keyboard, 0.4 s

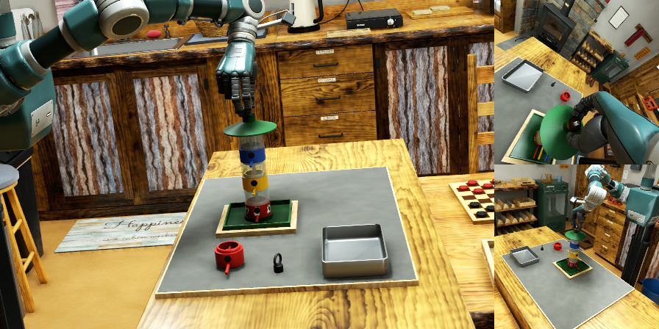R -37 372 1606, 0 100 1, -25 1 -97, 29, tips 15 26 124, 24 69 126, 6 69 125, -10 40 66, -21 39 59. Base. Camera 644, -3 30 95, 99 10 0

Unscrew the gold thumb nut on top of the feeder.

> q30 x20 thumb 1 14 -5 index -1 -9 -2 middle 0 -7 -2 ring 0 0 -2 little 1 0 -3
